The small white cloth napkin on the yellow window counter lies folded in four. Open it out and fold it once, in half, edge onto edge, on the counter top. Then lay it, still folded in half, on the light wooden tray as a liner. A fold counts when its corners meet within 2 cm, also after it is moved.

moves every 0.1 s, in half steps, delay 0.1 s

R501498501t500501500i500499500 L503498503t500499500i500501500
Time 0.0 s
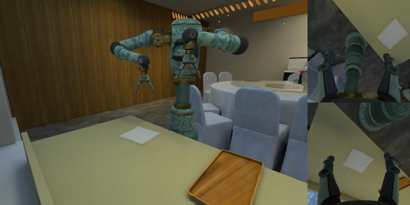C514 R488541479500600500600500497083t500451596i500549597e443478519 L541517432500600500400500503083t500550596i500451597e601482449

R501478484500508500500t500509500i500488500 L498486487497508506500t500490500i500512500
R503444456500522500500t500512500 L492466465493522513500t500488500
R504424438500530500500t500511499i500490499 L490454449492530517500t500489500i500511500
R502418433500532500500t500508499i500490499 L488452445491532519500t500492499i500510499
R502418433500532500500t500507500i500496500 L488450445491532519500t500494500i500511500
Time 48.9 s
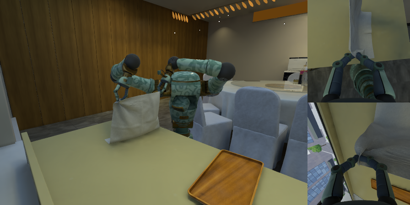C514 R467539409468588464565548559000t500496595i500505593e451518480 L509539449455584469442499581000t500499594i500494597e587512443

R547566453497500506500e531500449 L547566453508494488500
R548566452497500506500 L549564453508494488500
R548564452496500504500 L549564453508494488500
R549564450496500504500 L548564452508494488500
R548562449499500504500 L549562450507494490500
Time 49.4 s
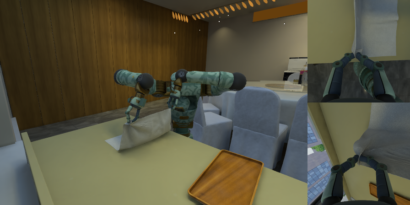C514 R481560394463585462562553558000t500496595i500505593e462520463 L523559434467591475437499578000t500499594i500494597e600526439

R548562449499500504500 L549562450507494490500
R549564450497502506500 L549562450508494488500
R546564450497502506500 L549562450508494488500
R546560450497500506500 L548560452507494490500
R541552456 L544554459507494493500
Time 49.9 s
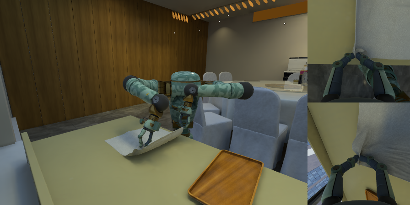C514 R493577379459582461560557557000t500496595i500505593e477528448 L537577420478595480433500574000t500499594i500494597e609535438

R534542464497500503500 L537546466505496494500
R525528474 L527536474
R515518481 L519526482
R508508491 L510512493
hold
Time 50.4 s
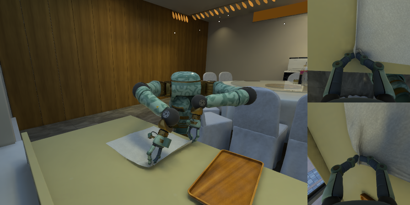C514 R499585372458581460559558556000t500496595i500505593e486534443 L543586413481596482431500573000t500499594i500494597e612540439

hold
L500498503
hold
hold
R497498503
L499498501
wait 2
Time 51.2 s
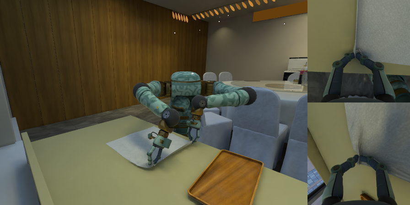C514 R499585372458581460559558556000t500496595i500505593e487534443 L543586413481596482431500573000t500499594i500494597e612540439

hold
R499498501t500531470i500465460 L502498504t500472470i500540446
R499496501t500518487i500476483 L503498506t500485488i500532472
R497494500t500495499i500501500 L504500507t500506500i500512492
R496494499t500484501i500514503 L506500508t500520502i500487500
R494494497t500482501i500518504 L509498508t500523502i500484499
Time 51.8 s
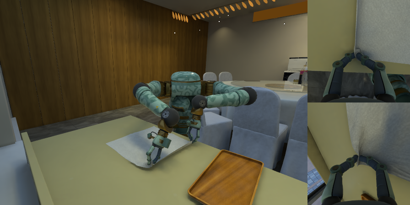C514 R498584371458582460559558556000t500494595i500505593e487534443 L544586414481596482432500573000t500502594i500495597e612540439

R494494497 L510498510t500520501i500481500
R496492499t500496501i500507501 L507496510t500506500i500491500
R496490499t500501500i500501500 L506494508t500499500i500498500
R497486500 L506488505t500496501
R499484501i500499500 L504484504
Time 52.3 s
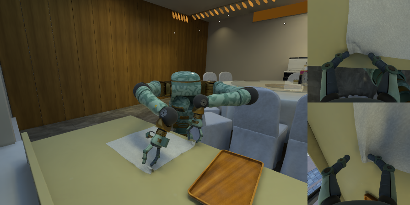C514 R497583370458581460559558556030t500480596i500520597e487534443 L546585416481596482431500573031t500521596i500479596e615540440

R499480501e508488500 L502478504
R499480501 L502476504
R500486503 L502484504
hold
hold
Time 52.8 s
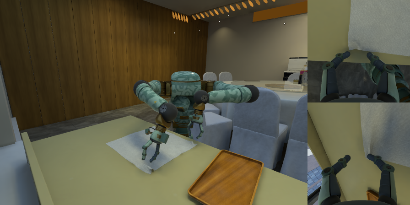C514 R496579370458581460559558556029t500480596i500520597e488531443 L546581416481596482431500573028t500520597i500480596e615538440

hold
R503498506495526487500 L497500500504500496500
R505500510489554476500 L496500499507500493500
R505502510488564472500 L496500499508500491500
R505502510486564471500 L496502502508500491500
R505500513486564471500 L497502500508500491500
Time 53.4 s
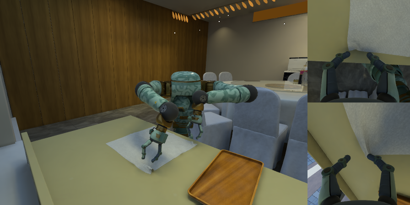C514 R497580371459586470584549525029t500480596i500520597e491533442 L545581415486598487431500573028t500520597i500480596e611537439

R505500513486564471500 L496500499508502491500
R505502510486564471500 L496500499508502491500
R505502510486564471500 L496502502508500491500
R503500511486564471500e504502498 L497502500507500493500
R502500513486564471500 L496500499507500493500
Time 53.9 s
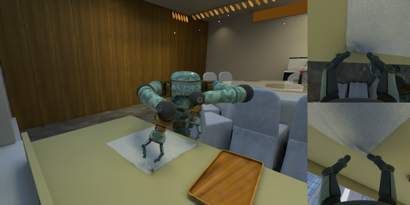C514 R498580373468592480592526471029t500480596i500520597e491535442 L544582415493600494432500573028t500520597i500480596e607537438

R503500511486564471500 L496500499508500491500
R505502513488558472500 L496502502508500491500
R503500508494536483500 L499500501
R502498504497514494500
hold
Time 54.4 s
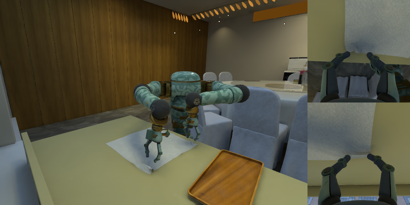C514 R499581374481597483568501426029t500480596i500520597e488535443 L543583415500600500432500573028t500520597i500480596e602537437

hold
hold
hold
R503498506
hold
hold
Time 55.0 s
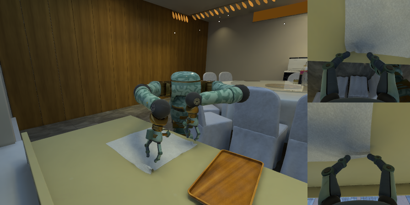C514 R500581375481597483567500426029t500480596i500520597e488535443 L543583415500600500432500573028t500520597i500480596e602537437

hold
R500512506 L500514500499502499500
R502526507 L499526499
R500528506 L499524501
R502520504 L500514503
R499512501 L501508501
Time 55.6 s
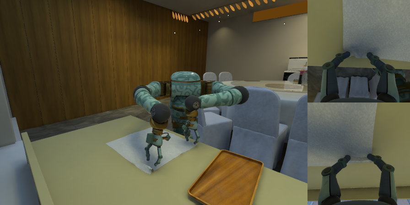C514 R500586375481597483567500426029t500480596i500520597e487538443 L543587414501600500433501574028t500520597i500480596e602539437

R496504499499498501500 L501506501
R490500493
R485500489500500500500
R484500488
R483498486
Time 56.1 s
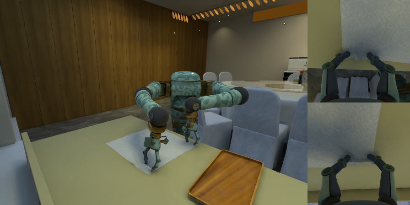C514 R497588373481597482568500426028t500480596i500520597e490539442 L543588414500600500433500574028t500519596i500480596e602540437

R483498486 Li500501501
R485498489
R489498495
R494496500
hold
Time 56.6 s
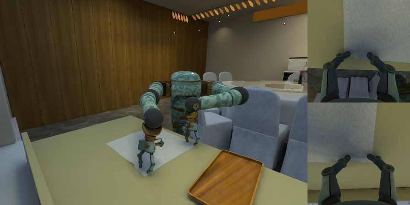C514 R493588368481597483568500426028t500480596i500519597e499542440 L543588414500600500433500574028t500520597i500481597e602540437

R502494510
hold
L500504503
R502498507
Lt500500499
hold
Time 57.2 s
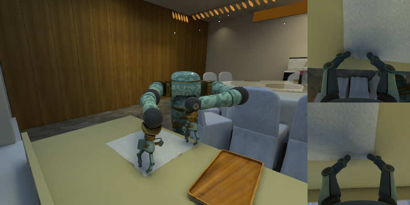C514 R493587368481597483568500426028t500480596i500520597e499542440 L543588414501600500433501574028t500520596i500481597e602540437

hold
R503502508
R503504508 L500504503501500501500t500500501
R500504508
R500504508
L500506503
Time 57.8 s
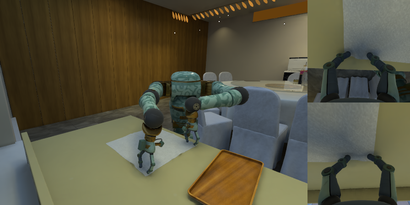C514 R493588369481597482568500426029t500480596i500520597e498542440 L543588414500600500433500574027t500519596i500481597e602540437

Ri500499500
Li500500501
hold
Rt500504500i500495500 Lt500495500i500505500
R502506507i500496500
Rt500504500 Lt500495500
Rt500504500i500496500 Lt500495500i500504500
Rt500504500 Lt500495500i500504500
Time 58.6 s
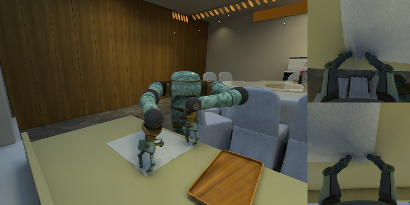C514 R493588369481596482568500426025t500482596i500519596e498542440 L543588414500600500433500574020t500515596i500484596e602540437

Rt500504500
R502508507501500499500t500504500i500496500 Lt500496501i500503501
Rt500505500i500496500 Lt500496501i500503501
Li500503501
Rt500509497i500488496 Lt500496500i500504500
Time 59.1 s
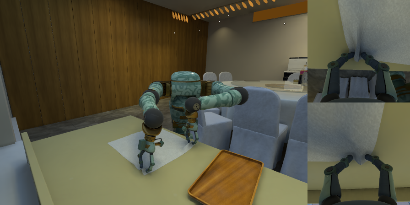C514 R493588369481597483568500426019t500485596i500515596e498542440 L543588414500600500433500574008t500508596i500489596e602540437

R506508505t500524487i500469480 Lt500496500i500504500
Rt500533473i500462459 L500504500t500496501i500504501
Rt500528473i500467459 Lt500497501
Rt500528474i500467460 L500506503t500502500i500504500
Rt500527475 Lt500500499i500503499
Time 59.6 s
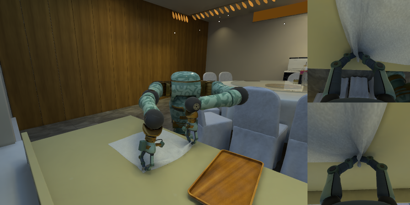C514 R494589369481597483568500426000t500494592i500504592e497542440 L543588414500600500432500574000t500504597i500493597e601540437

Lt500483490i500523486
R502498507 L500504503t500471476i500536464
R502490507 L499496504t500467463i500537445
R499478507 L499484504
R497460509t500524481i500469470 L499462507499500501500
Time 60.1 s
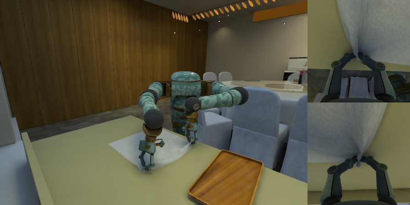C514 R494588369481597483568500426000t500494592i500504592e496542440 L543588414500600500433500574000t500503596i500493596e601540437

R498450511t500519488i500474480 L497450509t500468464i500538446e499470501
R499466510t500513494i500481489 L499466507t500468465i500538447
R499488507i500482489 L500488503
R500496506t500514493i500481489
Rt500515492i500480488 L501498501
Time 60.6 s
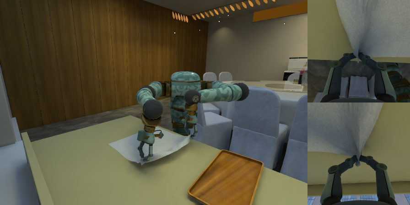C514 R493580370481597483568500426000t500494594i500504593e493538441 L542580415500600500432500574000t500503595i500493595e601535437

Ri500480487
Rt500516491i500479486
hold
R502500507
R503500508
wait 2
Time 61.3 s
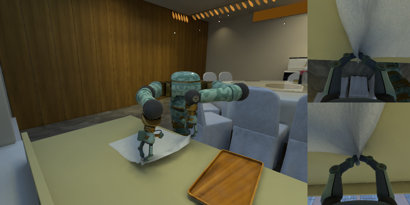C514 R493580370481597483568500426000t500494595i500504594e493537441 L542580415500600500432500574000t500503595i500493595e601535437

hold
R500454506489500495500e476468511 L500454503497500497500
R500408506477502489500e451444523 L499410504493500493500
R499392510471502487500e448448526 L497392506490500490500
R502394507471500487500 L499392504490498490500
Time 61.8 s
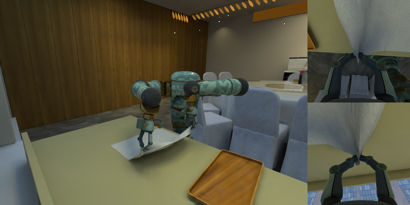C514 R493568370486595472567488426000t500494595i500504594e486531444 L542568415503600496433505574000t500503595i500493595e600529438

R502392504471500487500 L500392503490498490500
R503392503471502487500 L500394503490500490500e474432522
R506398500474502490500 L503400500490500490500e473422532
R510404495474502492500i500478485 L510404495490498490500e473422538
R514410491476504494500 L515408490490500490500e472432539
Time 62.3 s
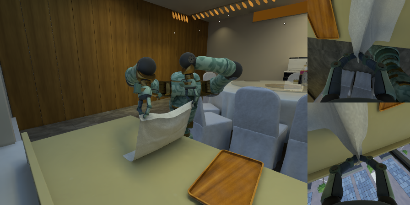C514 R494537369496584447563461433000t500495595i500505594e478518451 L542537414513598486433519572000t500503595i500493595e593506446

R517414488477506498500 L518414487490500490500e470442541
R519422488477508498500 L518422487490500490500e467456535
R517434491480506498500 L515434490490500490500t500468466e468468528
R504468501491502497500 L504468498496500496500e481484515
R496502510503498497500 L495504509501500501500
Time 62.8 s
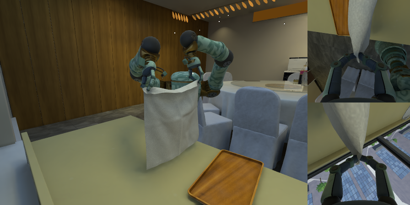C514 R497519366495574433559448438000t500495595i500505594e483512451 L545519411520595478435530570000t500503595i500493595e588496454

R486526517510496498500 L486526517504500504500
R480534525513494501500 L481534526504500504500
R473536532517494502500 L476536532504500504500
R469536536520494502500 L471538536506500505500
R467538538520494502500 L467540538506500508500
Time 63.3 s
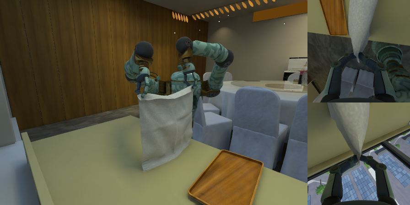C514 R492527372498582442561455435000t500495595i500505594e477514453 L540527416517597482434525571000t500503595i500493595e588496454

R465542541520494502500 L465542541504500507500
R463548545519496504500 L463548545504500504500
R462554547514498505500 L462556547504500504500
R459560547514500505500 L461560548504500504500
R459560547514500505500 L461560548503500503500
